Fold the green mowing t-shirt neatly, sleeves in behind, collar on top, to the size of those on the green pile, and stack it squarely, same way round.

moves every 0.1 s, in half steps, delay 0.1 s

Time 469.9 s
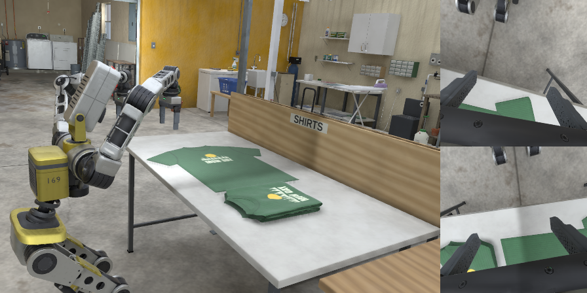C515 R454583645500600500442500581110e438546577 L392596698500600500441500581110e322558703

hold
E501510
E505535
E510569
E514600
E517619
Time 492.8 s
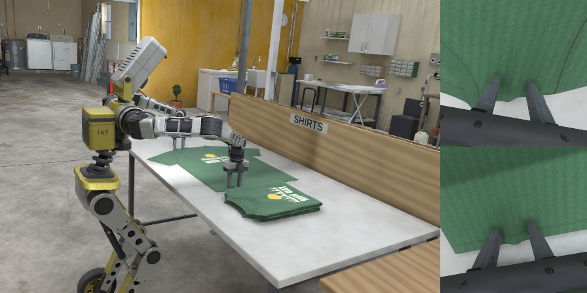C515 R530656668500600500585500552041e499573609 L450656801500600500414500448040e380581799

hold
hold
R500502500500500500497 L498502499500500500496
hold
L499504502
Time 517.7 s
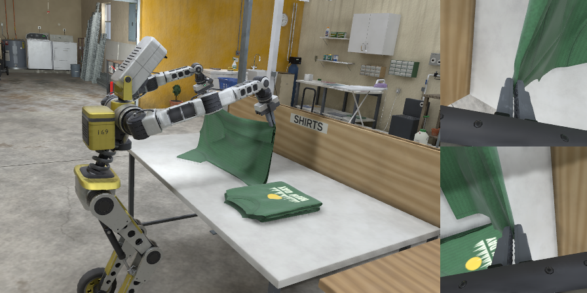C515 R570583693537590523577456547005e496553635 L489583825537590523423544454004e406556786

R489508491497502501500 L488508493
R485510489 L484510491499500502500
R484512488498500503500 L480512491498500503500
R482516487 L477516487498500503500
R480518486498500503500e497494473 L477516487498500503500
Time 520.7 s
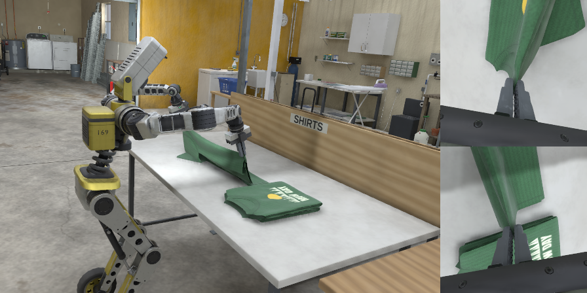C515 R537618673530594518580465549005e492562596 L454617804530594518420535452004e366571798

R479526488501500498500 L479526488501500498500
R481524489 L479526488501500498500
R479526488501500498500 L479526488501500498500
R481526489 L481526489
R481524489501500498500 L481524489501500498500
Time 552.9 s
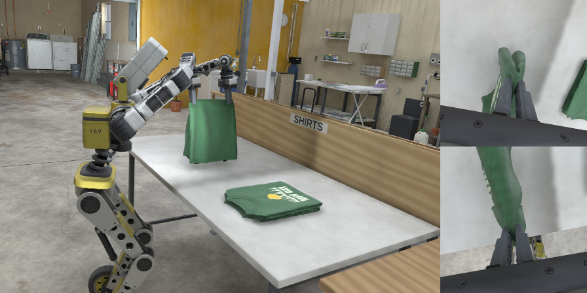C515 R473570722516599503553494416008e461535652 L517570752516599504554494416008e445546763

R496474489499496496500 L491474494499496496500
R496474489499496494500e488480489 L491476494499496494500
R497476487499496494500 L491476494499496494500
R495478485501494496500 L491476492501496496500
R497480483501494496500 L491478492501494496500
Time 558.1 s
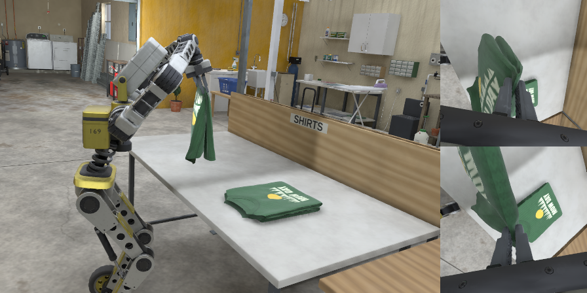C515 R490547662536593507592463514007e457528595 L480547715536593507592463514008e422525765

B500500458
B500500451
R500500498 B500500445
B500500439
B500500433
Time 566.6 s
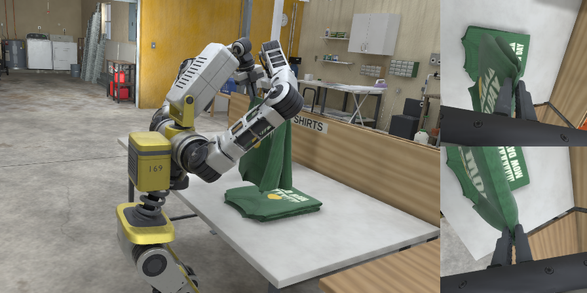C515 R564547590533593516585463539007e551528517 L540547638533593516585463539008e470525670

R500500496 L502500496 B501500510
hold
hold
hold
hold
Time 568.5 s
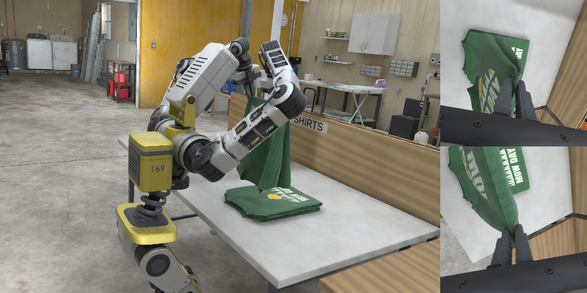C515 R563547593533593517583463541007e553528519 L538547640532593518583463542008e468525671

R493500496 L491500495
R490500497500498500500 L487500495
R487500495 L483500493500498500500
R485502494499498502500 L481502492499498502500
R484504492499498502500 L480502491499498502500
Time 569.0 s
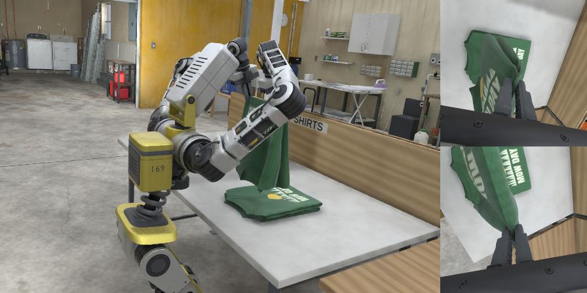C515 R561547592532593518583463542007e553528519 L535548639532593518583463542008e466525671

R482504491 L478504490
R480504491500498500500 L474504489499498502500
R478506490499496502500 L473506488499496502500
R476508490 L473506488
R476508490499498502500 L474508486499498502500
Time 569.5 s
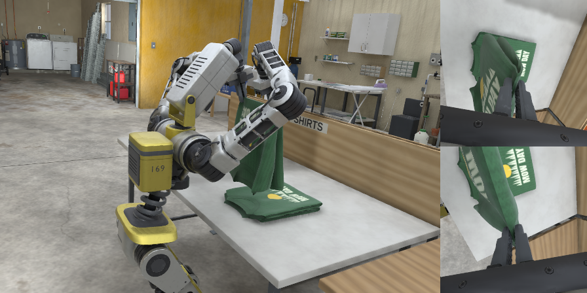C515 R556549590531594518582465544007e553528517 L529549636531593518583465544008e463525672

R479508489 L474508489499496502500
R479508489499498502500 L474510489
R479510489499496502500 L475510487
R477510488 L476510485497498501500
R476510485498498504500 L476510485496498503500
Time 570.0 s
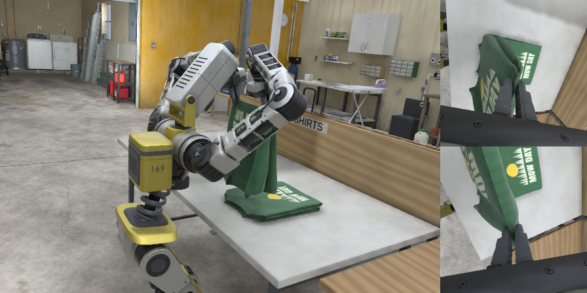C515 R550551587530594518582465546007e552528514 L522551633530594518582465545008e460525672

R476512485 L476512485
R476514485498500504500 L476514485498500504500
R475516487498500504500 L476516485498500504500
R479518489496500503500e494498490 L479516489498500504500
R483518489496500503500 L482518491498500504500
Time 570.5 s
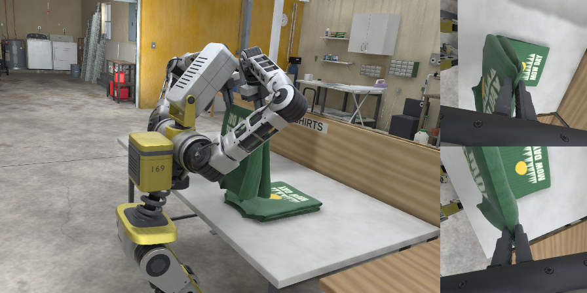C515 R544555583527595516583468547007e552529511 L516555629527595516583468547008e457525673

R487518491498500504500 L488520493497500505500
R491520495497500505500 L492520494
R495522497497500505500 L495522497498500504500
R495522497 L495522497498500504500
R496522498498500504500 L496520498497500505500
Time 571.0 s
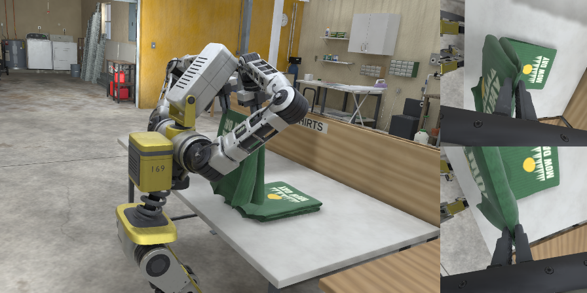C515 R541561581524596514584472547007e552530510 L513561627524596515584472547008e457526674

R498520499 L498520499
R498516499498498504500 L498518499
R498512499 L498514499499500502500
R499510497499500502500 L498508499
L500506500
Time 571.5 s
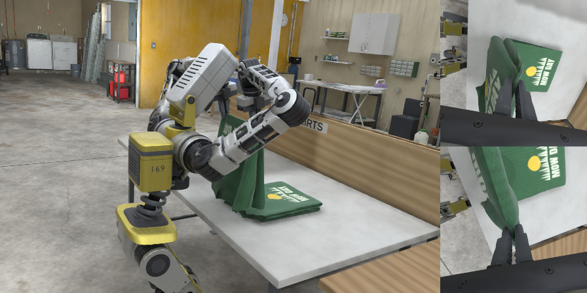C515 R540565581522597513584475548007e554531510 L513565627522597513584475547008e458527676

R500502500
hold
hold
hold
hold
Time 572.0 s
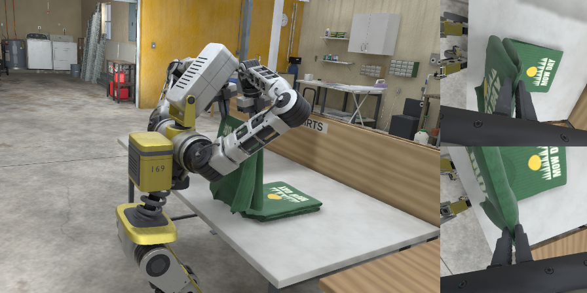C515 R540566581521597513584475547007e554532509 L513566627521597513584475547008e458527676

hold
hold
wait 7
R500502500 L500502500497498501500
R502506501 L502506501
R504512500499500502500 L504512500499500502500
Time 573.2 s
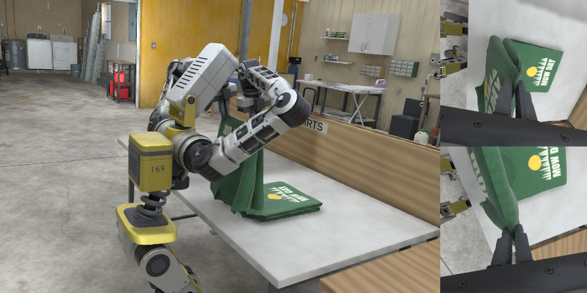C515 R540566581521597513584475548007e554532510 L513566627521597513584475548008e458527676

R506516501 L506516501
R508520502498500504500 L509520500498500504500
R510524503498498504500 L510522503
R515526506498498504500 L514524508498500504500
R518526509498500504500 L518526509498500504500
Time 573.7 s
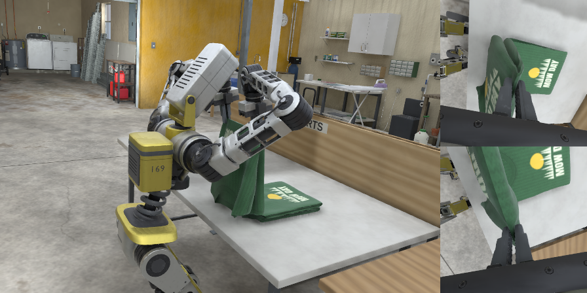C515 R542570582519597512585478548007e556534510 L514570627519597512585478548008e460529677

R522524514498500504500 L523526512498500504500e511508506
R526524516498500504500e509508509 L526524516498500504500e511508506
R529524518498500504500 L531522519
R533522520498500504500 L533522520496500503500
R534522521498500504500 L534522521
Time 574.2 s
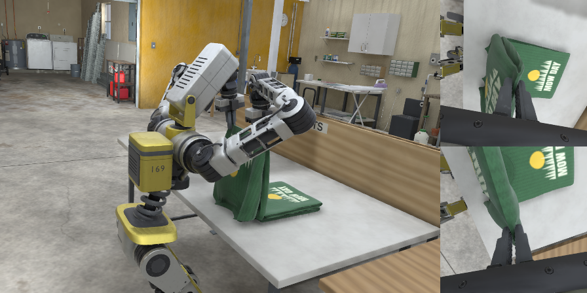C515 R548577585516598510586481548007e559537512 L521577631516598510586481548008e464531679

R534522521 L534522521498500504500
R534522521498500504500 L534522521498500504500
R534522521 L534524521498500504500
R533524520498500504500 L533524520
R531524519 L531524519499500502500
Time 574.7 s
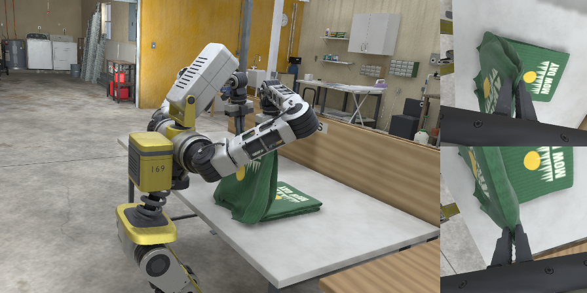C515 R557583591513599508586485548007e563541516 L530583636513599508586485548008e469535680

R531524519499500502500 L531524519499498502500
R531524519499500502500 L531524519498498504500
R531524519e508508515 L531524519
R531524519499500502500e507508517 L531524519499500502500
R531524519499498502500e508512518 L529526518499500502500
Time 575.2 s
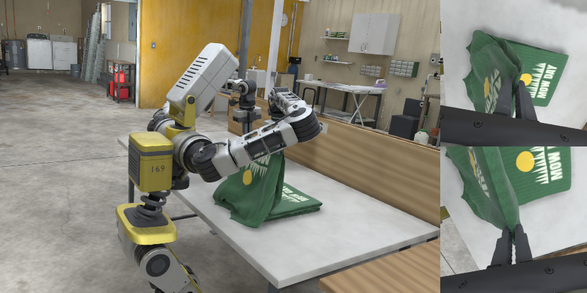C515 R566590596511599507587487548007e566544521 L538590642511599507586488549008e475539681

R531526519498498504500e508514518 L530526520499500502500
R531526519 L531524519497500501500
R529526518499500502500 L531524519497500501500
R529526518499500502500 L531526519499500502500
R531524519499500502500 L531526519499500502500
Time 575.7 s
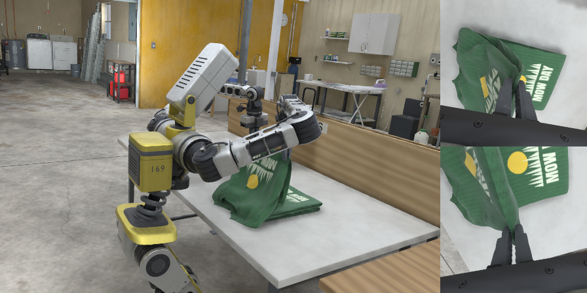C515 R574597601509599505586490549007e568548526 L546596647509599505586490549008e480543682

R531526519499500502500 L529526518498500504500
R529526518499500502500 L529526518
R529526518 L529526518
R529526518 L529526518
R530526520 L531526519501500498500
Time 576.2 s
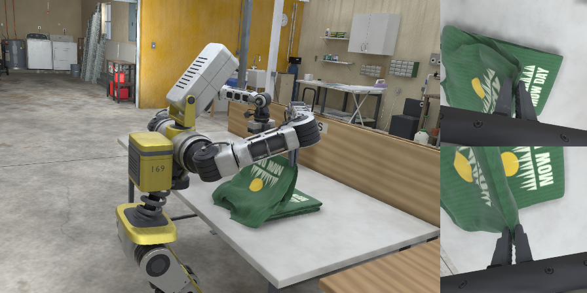C515 R582604606507600504587492549007e570552532 L554604652507600504587492549007e485548681

R531526519501500498500 L530528520
R529526518 L528528520
R527528517 L527526517
R527526517501500498500 L527524517501500498500
R526524516 L526524516
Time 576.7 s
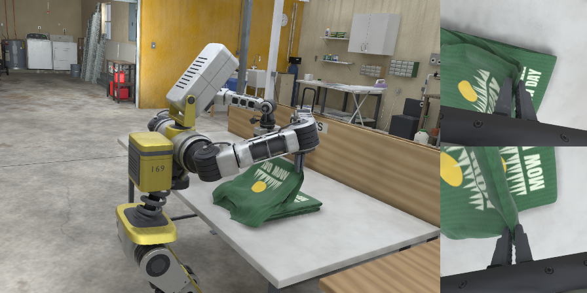C515 R590611610508600505587491549007e572557537 L562611656507600504587491549008e491552680

R522520514 L522522514
R519518515 L520520513501500498500
R517516511501500498500 L517516511
R511512508 L511512508
R509508505 L509506505
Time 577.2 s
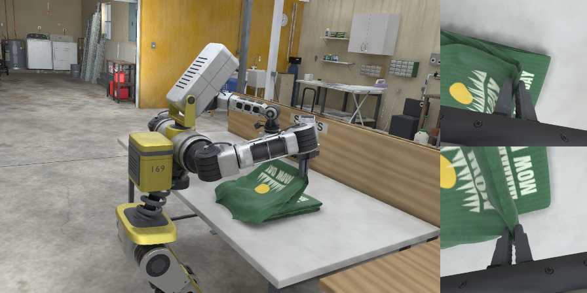C515 R595616614508600505587490549007e572560542 L568617660508600505587490549008e494556679

R504504505 L505504503
R504502502
hold
R500500500 L500500500
hold
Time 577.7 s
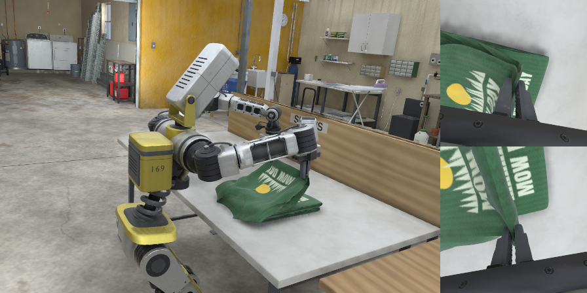C515 R597618615509599505587490549007e572561543 L569618661509599505587490549008e495557679

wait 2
R502500501 L502502501
R504502502 L504502502
R505506503 L505506503
R507508504 L507508504
R511510506501500498500 L511510506501500498500
R514514508 L513512509
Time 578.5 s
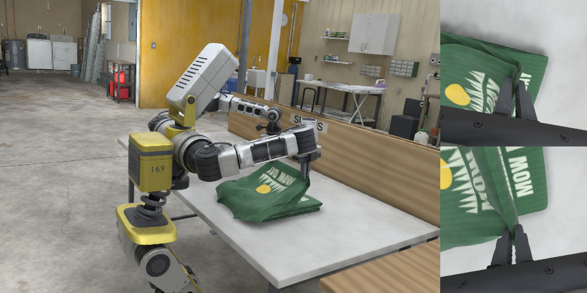C515 R598619616509599505587490549007e572562544 L570619662509599505587490549008e496558678

R515516510501500498500 L515514510501500498500
R515516510501500498500 L515516510501500498500
R518516509 L518518509502500496500
R518518509502500496500 L518518509
R518520512 L518520512501500498500
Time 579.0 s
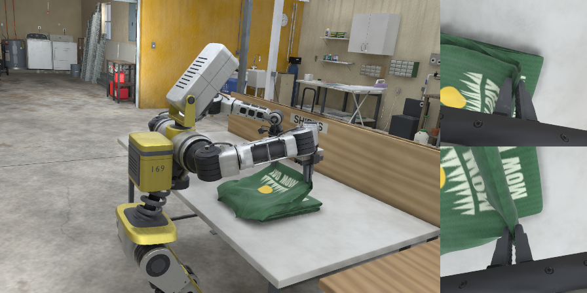C515 R602623618510599506587488549007e572565547 L574623664511599506586488549008e498560677

R518520512 L518520512501500498500
R518520509501500498500 L518520512502500496500
R518520509502500496500 L518518509
R517518511504500497500 L518520509502498496500
R517520511504500497500 L518518509502498496500
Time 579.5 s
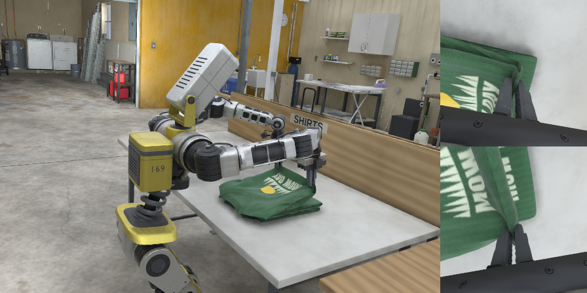C515 R606628621513599507586486549007e572569551 L579628667513599507586485548008e501564676

R519520510502500496500 L517520511502500496500
R519520510502500496500 L517520511
R517520511502500496500 L518520512504500497500
R517520511502500496500 L518520509504500497500
R515518510502500496500 L516520508502500496500
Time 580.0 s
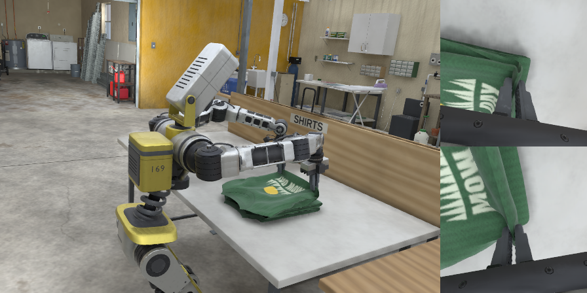C515 R611633624515598509586482548007e571573554 L583633670515598509586482549008e504568674

R516518508502500496500 L515520510502500496500
R516518508502500496500 L514518508502500496500
R514516508502498496500 L514514508502500496500
R511514506 L510512507
R509510505502500496500 L508512506501500498500
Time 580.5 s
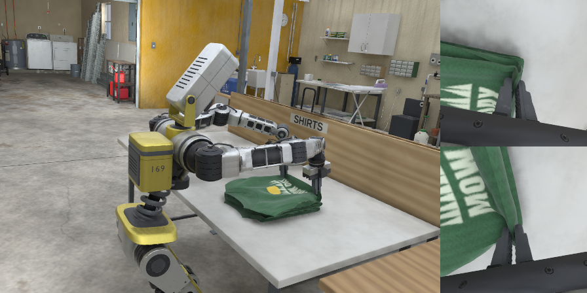C515 R615638626518598510585480548007e570576558 L587638672518598511585479548008e507572672

R504506505 L507508504
R504504502
L502502501501500498500
R502502501
hold
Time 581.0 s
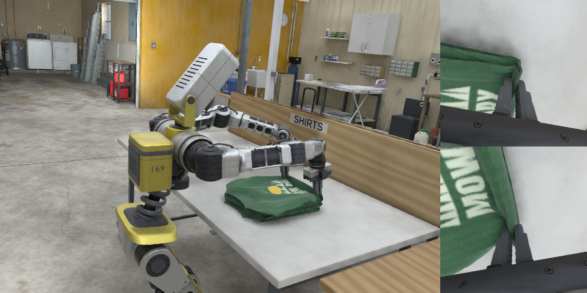C515 R616640627519598511585478548007e569577559 L588640673519598511585478548008e507573671

hold
hold
hold
L502500501
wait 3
R505500503500500500512 L505500503500500500512
R509500505500500500523 L509500505500500500523
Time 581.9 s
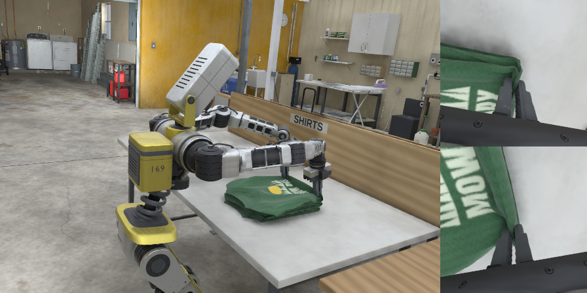C515 R616640627519598511585478548007e569578559 L589640673519598511585478548008e507573671

R511502508 L512502507
R511502508 L511502506
R508498506 L509498505
R505496503501500498500 L507494504501498498500
R505492503502498496500 L505492503
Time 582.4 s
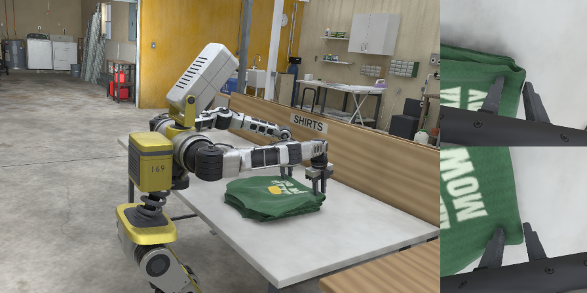C515 R619640628519598511585478548030e567579563 L591640675519598511585478548031e509575669

R507488504502498496500 L507488504502498496500
R509482505503498495500 L509484505503498495500
R506480506503498495500 L507480504504498493500
R504474502501498494500 L503474504503498495500
R500468500502498496500 L500466500500498496500
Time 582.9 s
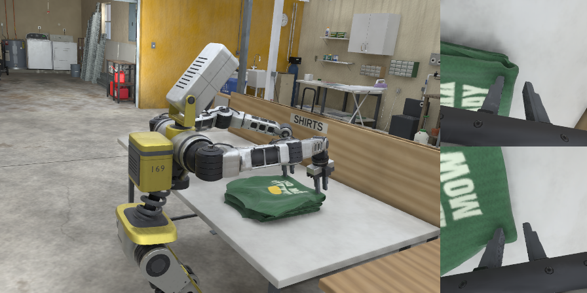C515 R620636629522597513583474549030e568577563 L593636675522597514583474549031e509573669

R496458495502498496500 L495458497500498496500
R490454493 L489454494
R486456492501500498500 L488456493501500498500e485464508
R486464492 L487464491
R486474488 L482474491
